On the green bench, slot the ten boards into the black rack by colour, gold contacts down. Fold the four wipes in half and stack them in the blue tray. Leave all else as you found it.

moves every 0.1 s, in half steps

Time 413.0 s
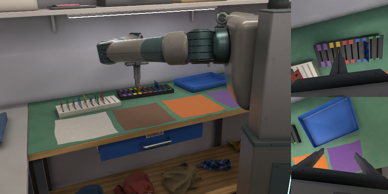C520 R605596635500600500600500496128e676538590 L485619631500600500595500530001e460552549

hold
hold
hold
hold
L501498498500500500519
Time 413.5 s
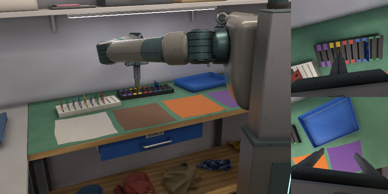C520 R605596635500600500600500496128e677538590 L485619631500600500595500530001e459552549

hold
hold
hold
hold
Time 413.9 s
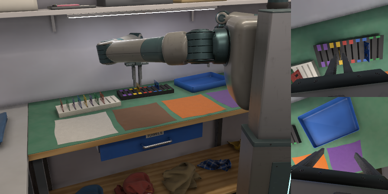C520 R605596635500600500600500496128e677538590 L484620631500600500595500530020e459552549

hold
L502488497
L502478497
L502460497
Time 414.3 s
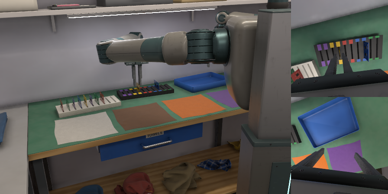C520 R605596635500600500600500496128e677538590 L484618631500600500595500530020e459552549

L501446496
L496442492
L489448488500498500500
L476460478
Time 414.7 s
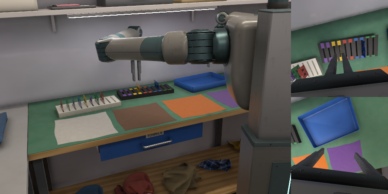C520 R605596635500600500600500496128e677538590 L483610630500600500595500531020e459549548

L466472469500496500500
L447484453500496500500
L432492440500494500500
L417496427500494500500
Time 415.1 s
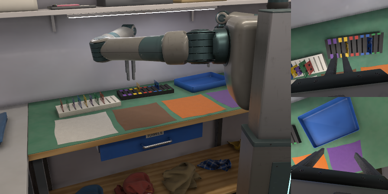C520 R605596635500600500600500496128e677538590 L476607624500600500595500533020e454548541

L407496421500492500500
L400496416500492500500
L398498415500490500500
L397498414500492500500
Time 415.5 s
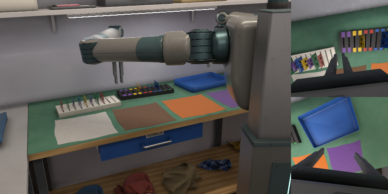C520 R605596635500600500600500496128e677538590 L460607611500600501593500537020e447546526

L400498416500492500500
L409500420500492500500
L420502430
L438510445499496502500
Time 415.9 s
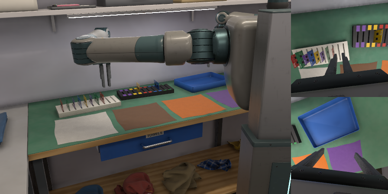C520 R605596635500600500600500496128e677538590 L443608597500600501591500541020e442544512

L454518461
L473522476
L486520485
L496514492
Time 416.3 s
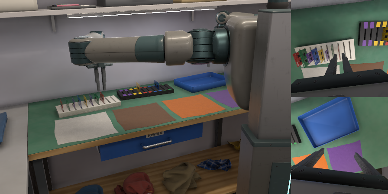C520 R605596635500600500600500496128e677538590 L438612593500600500591500542020e441543508

hold
hold
hold
L501500498
L499504497
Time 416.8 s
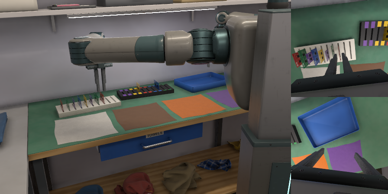C520 R605596635500600500600500496128e677538590 L438613593500600500591500542020e441543507

L499514497
L499522497
L499528497
L499528497
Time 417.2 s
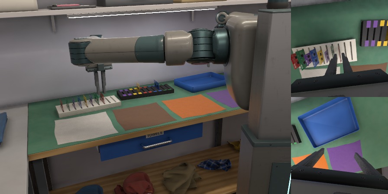C520 R605596635500600500600500496128e677538590 L438616593500600500591500542020e441544507

L502524497
L501516498
hold
hold
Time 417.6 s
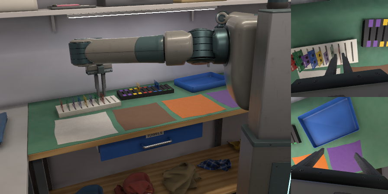C520 R605596635500600500600500496128e677538590 L438619593500600500591500542020e441544507

hold
L502498497500500500480
hold
hold
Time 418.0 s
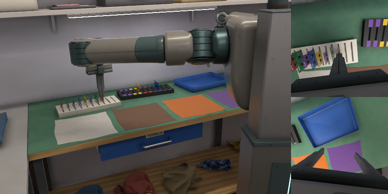C520 R605596635500600500600500496128e677538590 L438620593500600500591500542001e441544507

hold
hold
L501498498500500500500
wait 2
L501492498
L501484498
L501468498
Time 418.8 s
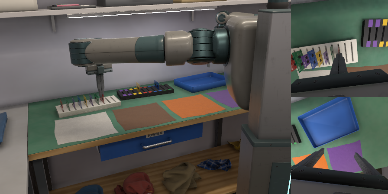C520 R605596635500600500600500496128e677538590 L438619593500600500591500542000e441544507

L502452497
L504438498
L507428500
L514428507
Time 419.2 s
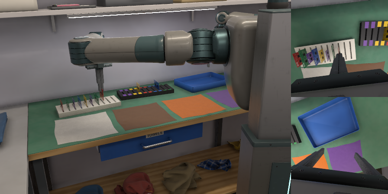C520 R605596635500600500600500496128e677538590 L438611593500600500591500542000e441543507

L524436514
L537450523e505496535
L552466531500502500500
L568480542500504500500
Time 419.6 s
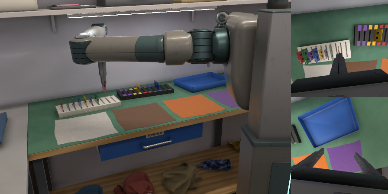C520 R605596635500600500600500496128e677538590 L443602596500600500591500542000e442542511

L583488553500506500500
L598494563500506500500
L606496571500506500500
L614498577500506500500e538514599
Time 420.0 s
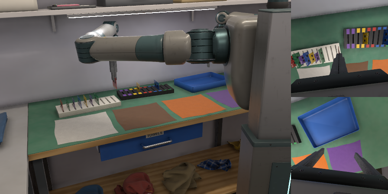C520 R605596635500600500600500496128e677538590 L455601605500600500592500539000e445544522

L617498577500508500500e542510600
L619496578500508500500e549508602
L617496577500508500500e555508604
L614496574501508498500
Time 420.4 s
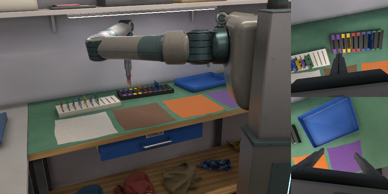C520 R605596635500600500600500496128e677538590 L476601619500600500594500535000e452545538

L607498570
L596498562503506499500
L583498553502506501500
L566502541
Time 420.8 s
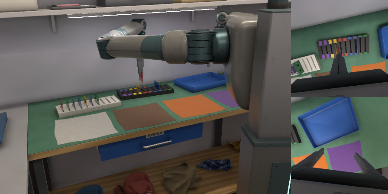C520 R605596635500600500600500496128e677538590 L492601630500600500595500531000e461547552

L552512531
L535526520
L522540513
L513548506
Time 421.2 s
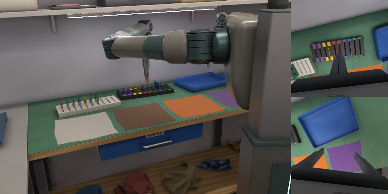C520 R605596635500600500600500496128e677538590 L498605635500600500595500530000e465549557

L506550502
L504540498
L502528497
L501514498
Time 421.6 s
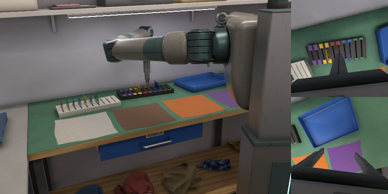C520 R605596635500600500600500496128e677538590 L499612635500600500595500530000e466552557

hold
hold
hold
hold
L502500497
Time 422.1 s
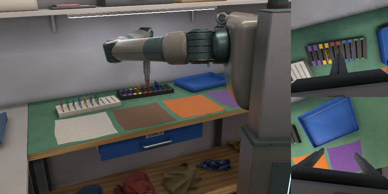C520 R605596635500600500600500496128e677538590 L499613635500600500595500530000e466552557

L502504497
L501508496
L501510498
L501512498
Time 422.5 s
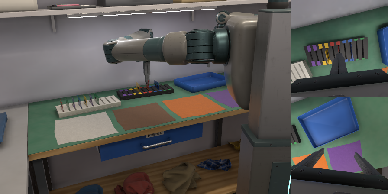C520 R605596635500600500600500496128e677538590 L499615635500600500595500530000e465553557

L501512498
L502512497e504500505
L502512497
L501510498
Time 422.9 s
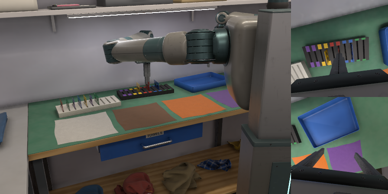C520 R605596635500600500600500496128e677538590 L499617635500600500595500530000e465553556

L501510498
L501512498
L502512497
L502512497
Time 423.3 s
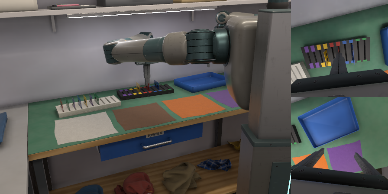C520 R605596635500600500600500496128e677538590 L499620635500600500595500530000e465554556

L502512497
L501514498
L501498498
hold
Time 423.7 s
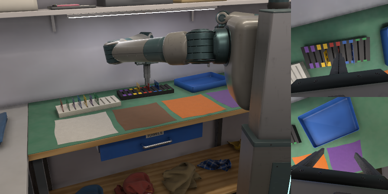C520 R605596635500600500600500496128e676538590 L499620635500600500595500530000e466554557

hold
hold
hold
L502498497
L502498497500500500519
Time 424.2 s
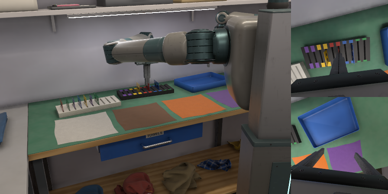C520 R605596635500600500600500496128e677538590 L499620635500600500595500530000e465554556

hold
hold
hold
hold
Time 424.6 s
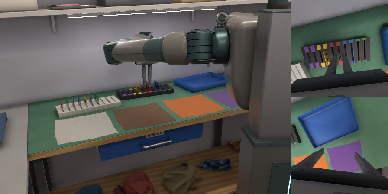C520 R605596635500600500600500496128e677538590 L499620635500600500595500530020e465554556

hold
L501488498
L501478498
L502460497
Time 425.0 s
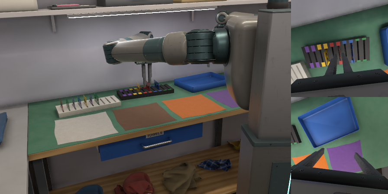C520 R605596635500600500600500496128e677538590 L499618635500600500595500530020e465554556

L501446496
L495442494
L486448488
L477460481
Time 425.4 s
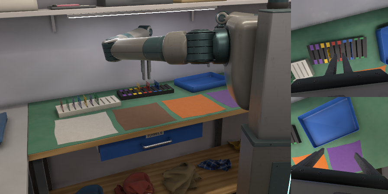C520 R605596635500600500600500496128e677538590 L497610634500600500595500530020e465551556

L463472472500498500500
L445484460500496500500
L427492447
L411496436500494500500
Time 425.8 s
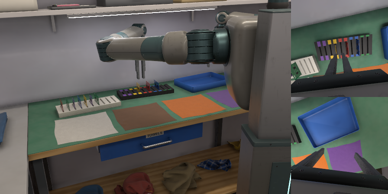C520 R605596635500600500600500496128e677538590 L488607628500600501595500532020e459549549

L401496429500494500500
L393496426500494500500
L392496425500494500500e453482416
L391498422499494502500
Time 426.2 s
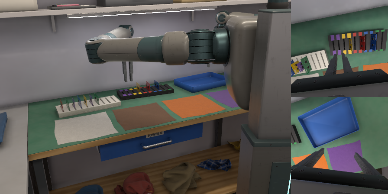C520 R605596635500600500600500496128e677538590 L471607616500600501594500535020e451548535

L391496422499492502500
L389498421500492500500
L388498422500492500500
L390498424500494500500
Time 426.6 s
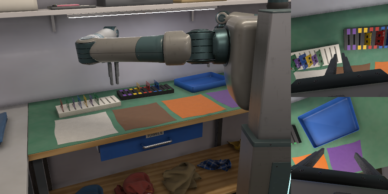C520 R605596635500600500600500496128e677538590 L452607604500600501592500539020e444545520

L393498426500494500500
L403500430
L414502438499496502500
L434510452
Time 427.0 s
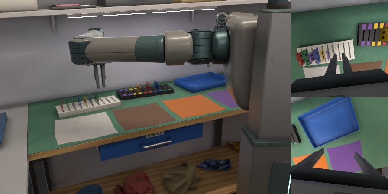C520 R605596635500600500600500496128e677538590 L436608593500600500591500541020e441543508

L452518464
L470522477
L485520487
L495514494
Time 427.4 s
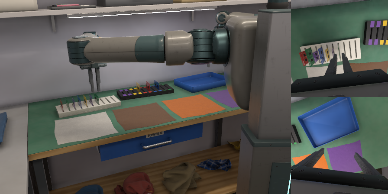C520 R605596635500600500600500496128e677538590 L431612590500600500591500542020e440542504

hold
hold
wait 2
L501500498
L501504498
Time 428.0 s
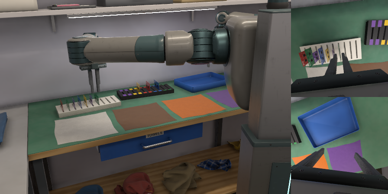C520 R605596635500600500600500496128e677538590 L431612590500600500591500542020e440542504

L501514498
L504522498
L504528498
L502528497
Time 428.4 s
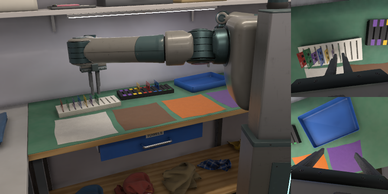C520 R605596635500600500600500496128e677538590 L431616590500600500591500542020e440543504

L501522498
L501516498
hold
hold
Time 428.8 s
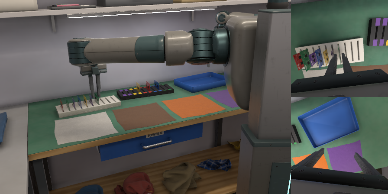C520 R605596635500600500600500496128e677538590 L431619590500600500591500542020e441543505

hold
L501498498500500500481
hold
hold
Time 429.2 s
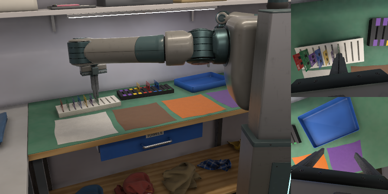C520 R605596635500600500600500496128e677538590 L431620590500600500591500542001e441543505

hold
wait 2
L501492498
L502484497
L502470497
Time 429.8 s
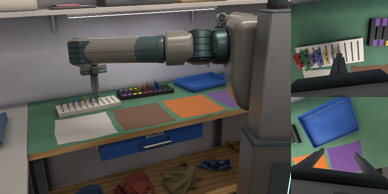C520 R605596635500600500600500496128e677538590 L431619590500600500591500542001e441543505

L502456497
L503442499
L504430501
L512430504
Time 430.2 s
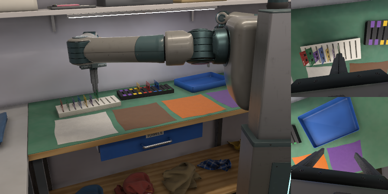C520 R605596635500600500600500496128e677538590 L431610590500600500591500542001e440542504

L521436508
L536450515
L547462523
L562476533
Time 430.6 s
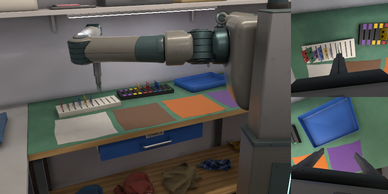C520 R605596635500600500600500496128e677538590 L437602593500600500591500542001e441542507

L576486541
L592492549500502500500e512506560
L603496555500504500500
L613496559501506498500
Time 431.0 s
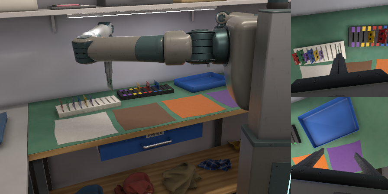C520 R605596635500600500600500496128e677538590 L451601601500600500591500541001e443543515

L616496561
L619496563501506498500
L619496563500506500500
L621496564500506500500
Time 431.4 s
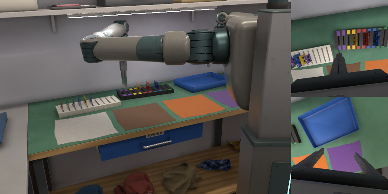C520 R605596635500600500600500496128e677538590 L470601612500600500593500538001e447545528

L621498564500506500500
L621498564
L619498563501506498500
L619496563e561504594
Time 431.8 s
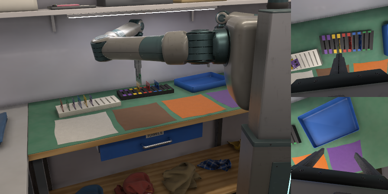C520 R605596635500600500600500496128e677538590 L489601623500600500594500535001e455547543

L619496563502506501500
L619496563502506501500
L618496562
L613498559500504500500
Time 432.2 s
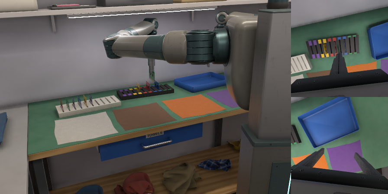C520 R605596635500600500600500496128e677538590 L508601633500600500595500532001e466548558

L603498555501504498500
L589498547
L577498539
L562506531
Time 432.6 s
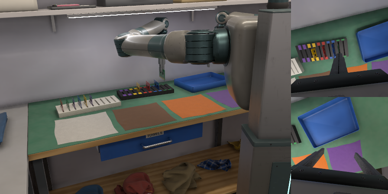C520 R605596635500600500600500496128e677538590 L522601642500600500595500531001e477548569

L547514523
L531530514
L520542509
L510548502e511516508
